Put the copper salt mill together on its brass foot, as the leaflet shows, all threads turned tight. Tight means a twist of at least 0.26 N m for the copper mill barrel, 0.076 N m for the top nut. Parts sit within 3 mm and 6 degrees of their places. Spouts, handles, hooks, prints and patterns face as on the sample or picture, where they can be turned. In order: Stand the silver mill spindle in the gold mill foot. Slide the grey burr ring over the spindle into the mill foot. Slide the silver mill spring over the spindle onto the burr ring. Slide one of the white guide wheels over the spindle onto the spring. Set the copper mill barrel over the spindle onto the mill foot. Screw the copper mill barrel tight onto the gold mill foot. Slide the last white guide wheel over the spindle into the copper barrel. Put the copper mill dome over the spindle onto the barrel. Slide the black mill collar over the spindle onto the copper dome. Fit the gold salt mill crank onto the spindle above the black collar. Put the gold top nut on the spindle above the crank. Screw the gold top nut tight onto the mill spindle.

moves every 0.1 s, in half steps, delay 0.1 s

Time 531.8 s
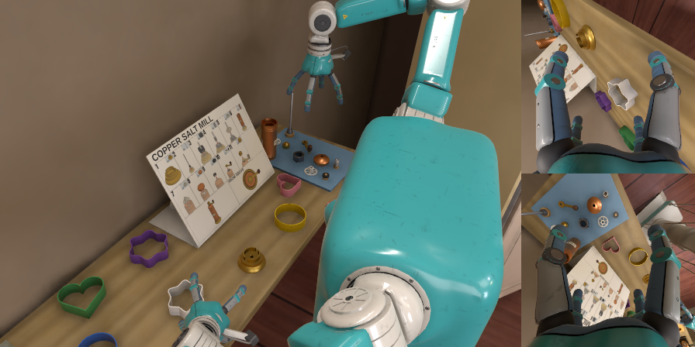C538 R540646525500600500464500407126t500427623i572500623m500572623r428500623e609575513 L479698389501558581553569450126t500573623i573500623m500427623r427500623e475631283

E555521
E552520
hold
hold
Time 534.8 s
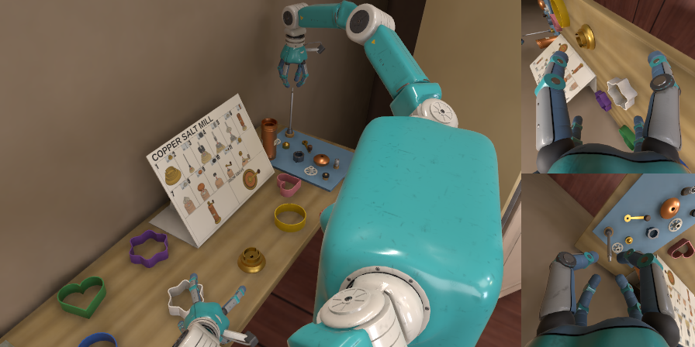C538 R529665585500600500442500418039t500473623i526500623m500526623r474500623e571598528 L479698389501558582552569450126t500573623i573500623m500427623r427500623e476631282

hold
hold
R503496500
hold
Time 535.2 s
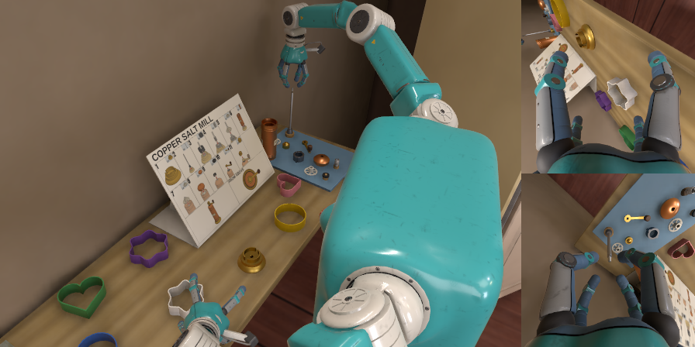C538 R529665585500600500442500418040t500473623i527500623m500527623r473500623e571598528 L479698389501558582552569450126t500573623i573500623m500427623r427500623e476631282

R501496498
R501496498
hold
hold
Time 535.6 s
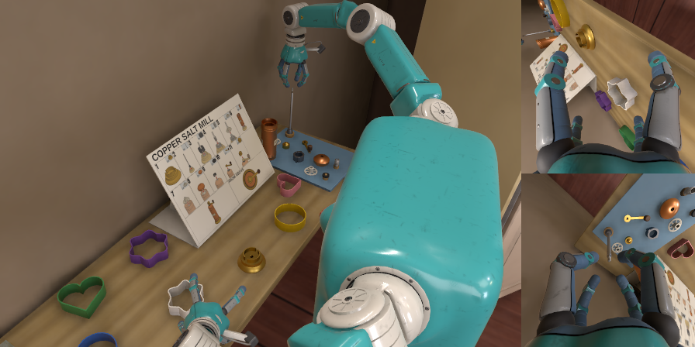C538 R529665585500600500442500418040t500473623i527500623m500527623r473500623e571598528 L479698389501558582552569450126t500573623i573500623m500427623r427500623e476631282

R503496500
R505492504
R508486506503502500500
R511480508504502501500e504488495
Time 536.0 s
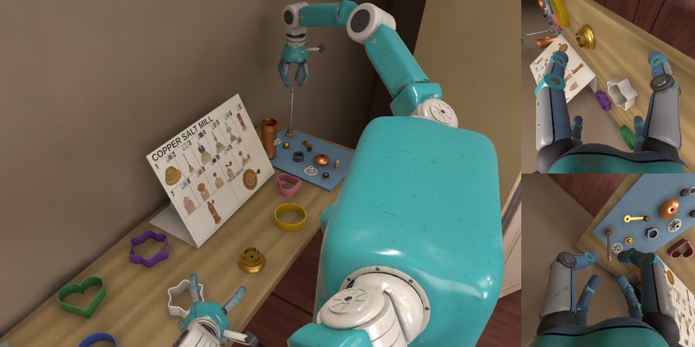C538 R529664586500600500442500418040t500473623i527500623m500527623r473500623e571598528 L479698389501558582552569450126t500573623i573500623m500427623r427500623e476631282

R517474510504502501500e506484495
R521468513504504501500
R525464516506506502500
R531460518507506500500
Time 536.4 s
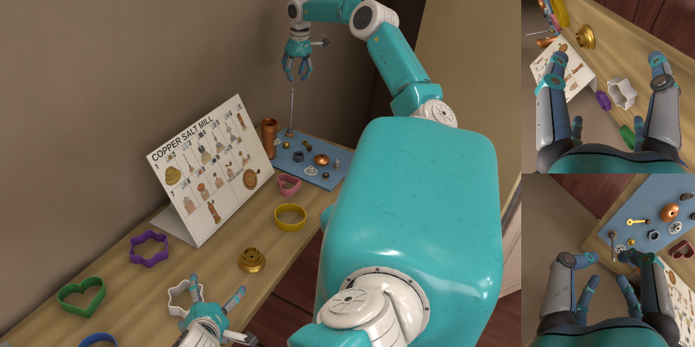C538 R532659588500600503441502420040t500473623i527500623m500527623r473500623e573595527 L479698389501558582552569450126t500573623i573500623m500427623r427500623e476631282

R536456519507506500500
R540454520508508503500
R546456522508510503500
R551456522506510502500
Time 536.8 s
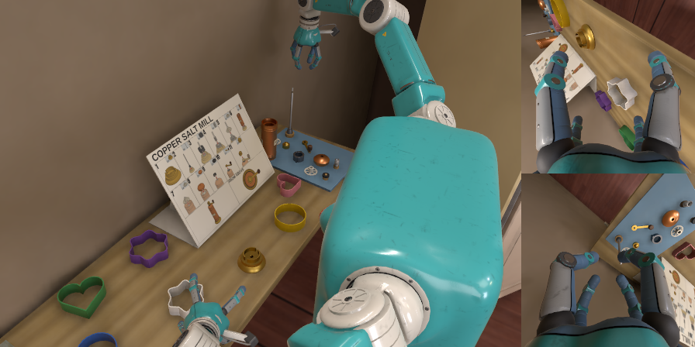C538 R541649593498600509436506424040t500473623i527500623m500527623r473500623e581590527 L479698389501558582552569450126t500573623i573500623m500427623r427500623e476631282

R555458520506510502500e532484497
R557462517505510504500e536482494
R561466515505512504500e542488496
R564472515503512502500
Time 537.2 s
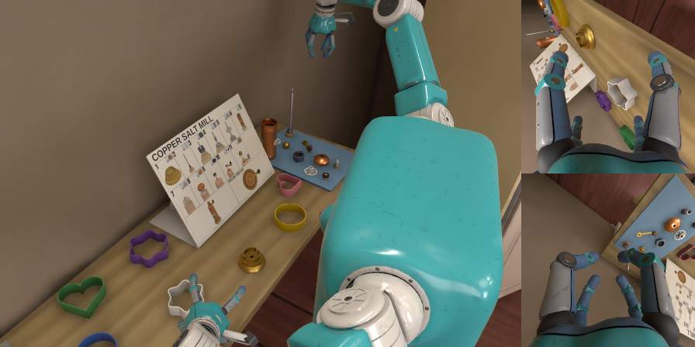C538 R551642597497599513431507428040t500473623i527500623m500527623r473500623e587588526 L479698389501558582552569450126t500573623i573500623m500427623r427500623e476631282

R562482513500512503500
R561488512499512504500
R558496508499512504500
R555506506496510505500e546514504
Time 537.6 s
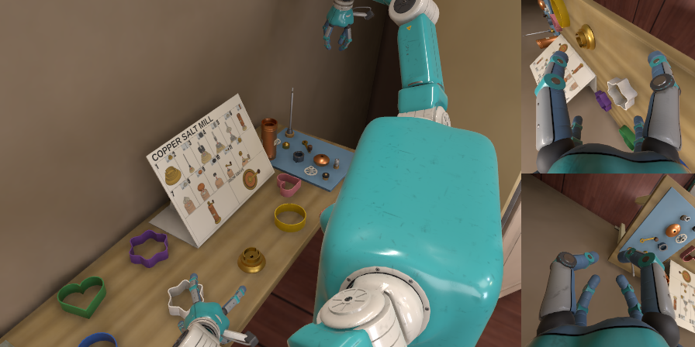C538 R566638600495599515423506436040t500473623i527500623m500527623r473500623e599588526 L479698389501558582552569450126t500573623i573500623m500427623r427500623e476631282

R548516503495508504500e541520508
R540524502495508504500e536524509
R533528499493506502500e531526508
R522534497490504503500e523528509
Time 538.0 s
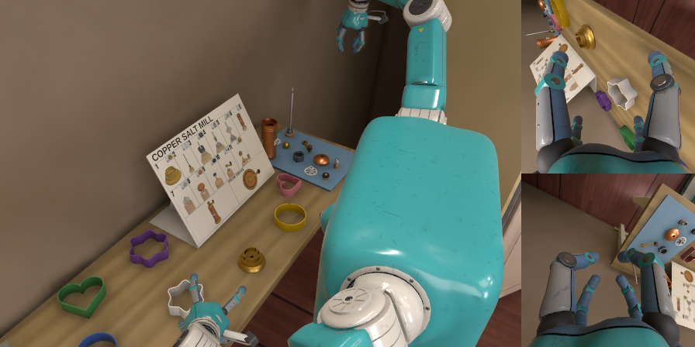C538 R575642601493599511419501441040t500473623i527500623m500527623r473500623e607593528 L479698389501558582552569450126t500573623i573500623m500427623r427500623e476631282

R514540495490502503500e519530511
R503542492490500503500e515534513
R492540491490498503500e509534514
R483540490492496501500e503534517
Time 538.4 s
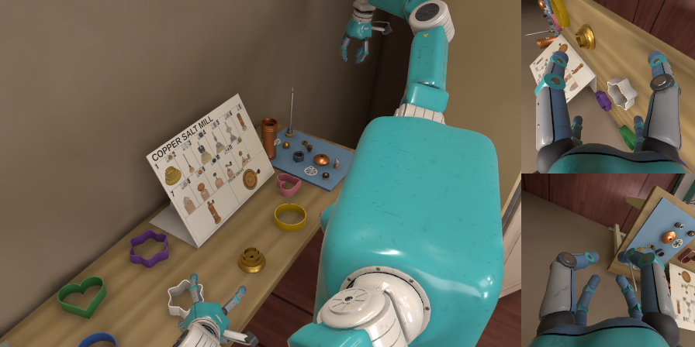C538 R577650600491599505419495442040t500473623i527500623m500527623r473500623e610598530 L479698389501558582552569450126t500573623i573500623m500427623r427500623e476631282

R474538488493494500500
R465536487493492500500
R461532486493492500500
R453526486494490498500
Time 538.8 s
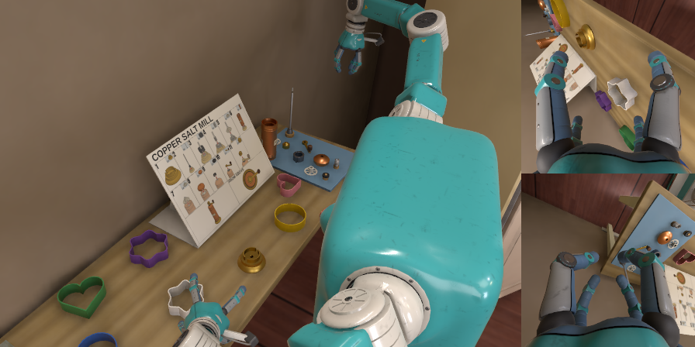C538 R571660597491600498422491438040t500473623i527500623m500527623r473500623e608606534 L479698389501558582552569450126t500573623i573500623m500427623r427500623e476631282

R451520486497488498500e475518514
R449514485497488498500e472512511
R443508483498488499500e469510512
R445506484500488497500e470512510
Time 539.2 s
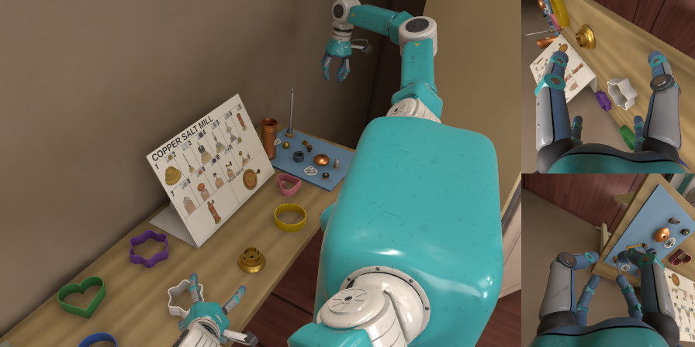C538 R561664594492600494426491433040t500473623i527500623m500527623r473500623e604609536 L479698389501558582552569450126t500573623i573500623m500427623r427500623e476631282

R448500486500488497500e471508506
R451494486502488497500e471502506
R453490486504488498500e475498504
R458488486504488498500e475496504
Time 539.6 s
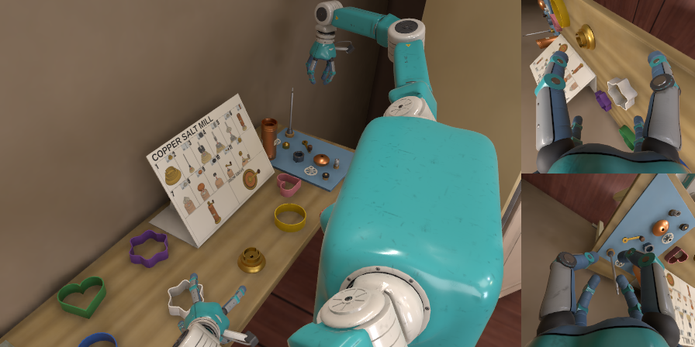C538 R548665590496600494433493426040t500473623i527500623m500527623r473500623e596611538 L479698389501558582552569450126t500573623i573500623m500427623r427500623e476631282

R461488489502490497500e474498501
R464486488504492498500e476494502
R470486490505492496500e480494500
R474486491504494498500e483494500
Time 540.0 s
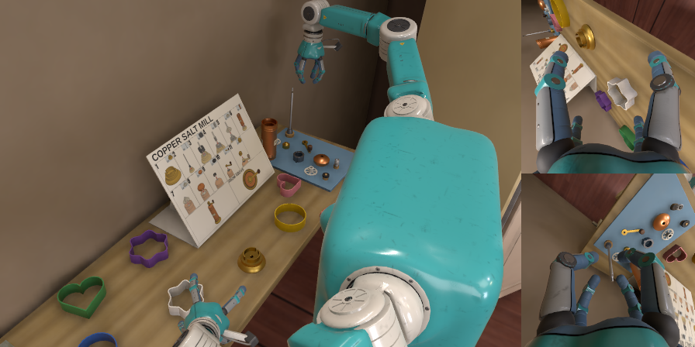C538 R541663588498600496438496421040t500473623i527500623m500527623r473500623e592610538 L479698389501558582552569450126t500573623i573500623m500427623r427500623e476632282

R479488492504494498500e488494499
R484488495
R488490496503498500500
R492492497
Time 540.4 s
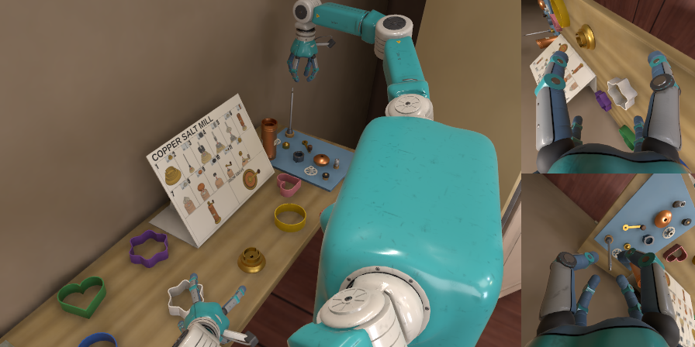C538 R535660587500600499442499419040t500473623i527500623m500527623r473500623e589609538 L479698389501558582552569450126t500573623i573500623m500427623r427500623e476631282

R497496498500498500500
hold
hold
hold
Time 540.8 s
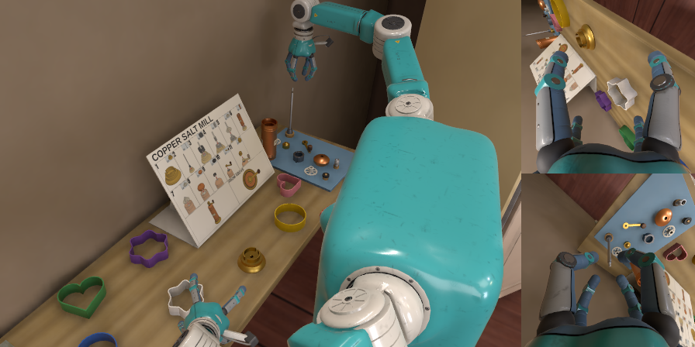C538 R534660586500600500443500418040t500473623i527500623m500527623r473500623e588609538 L479698389501558582552569450126t500573623i573500623m500427623r427500623e476631282

R492508497
R483518493
R477524491
R480522490
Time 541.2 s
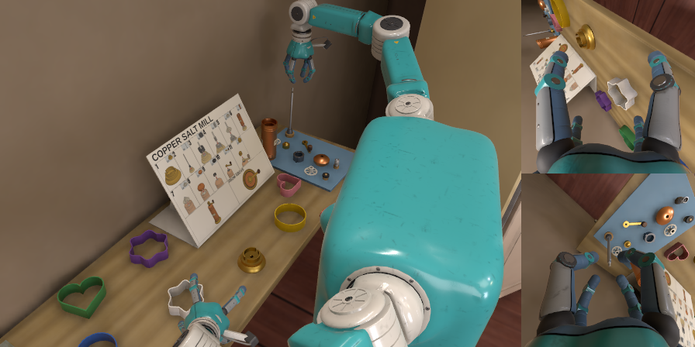C538 R532662586500600500443500418040t500473623i527500623m500527623r473500623e587609538 L479698389501558582552569450126t500573623i573500623m500427623r427500623e476631282

R488512493
hold
hold
R503512500t500504500i496500500m500496500r504500500
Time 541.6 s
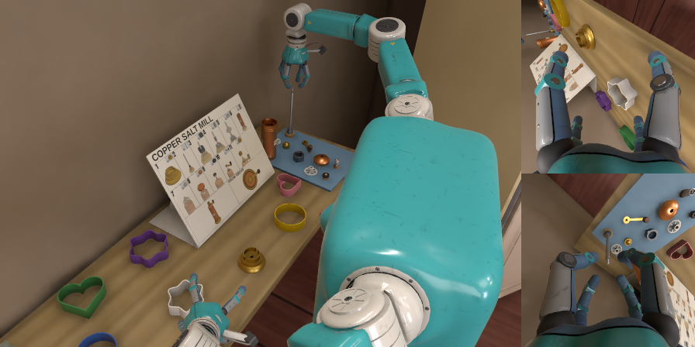C538 R529666585500600500443500418040t500473623i527500623m500527623r473500623e586611539 L479698389501558582552569450126t500573623i573500623m500427623r427500623e476631282

R503530500t500505500
R500544500i495500500m500495500r505500500
R500550500t500505500i495500500m500495500r505500500
R500548500t500505500i495500500m500495500r505500500
